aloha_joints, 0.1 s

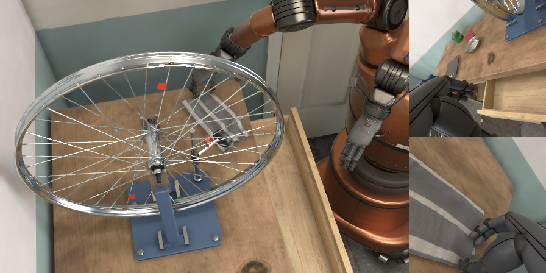R joints 11 55 -60 109 131 38 -121, 361 -556 894, -1 -1 -100, 77 -64 0, 29, tips 13 18 104, 20 60 106, 6 59 105, -9 34 55. L joints -87 53 -65 121 41 13 -3, 427 -42 1090, 0 0 -100, -100 0 0, 81, tips 13 10 103, 18 -89 104, 3 -89 105, -11 -90 102. Torso joints 197. Camera 1194 105 2245, -43 -35 -83, -57 82 -5
[-1.522, 0.919, -1.137, 2.116, 0.722, 0.227, -0.053, 1.00, 0.013, 0.010, 0.103, 0.018, -0.089, 0.104, 0.003, -0.089, 0.105, -0.011, -0.090, 0.102, 0.199, 0.960, -1.049, 1.907, 2.293, 0.656, -2.105, 0.35, 0.013, 0.018, 0.104, 0.020, 0.060, 0.106, 0.006, 0.059, 0.105, -0.009, 0.034, 0.055, 0.197]

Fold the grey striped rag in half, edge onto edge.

[-1.522, 0.920, -1.138, 2.115, 0.722, 0.228, -0.052, 1.00, 0.013, 0.010, 0.103, 0.018, -0.089, 0.104, 0.003, -0.089, 0.105, -0.011, -0.090, 0.102, 0.206, 0.963, -1.043, 1.891, 2.281, 0.646, -2.093, 0.26, 0.013, 0.022, 0.104, 0.020, 0.055, 0.106, 0.006, 0.055, 0.105, -0.009, 0.034, 0.056, 0.197]
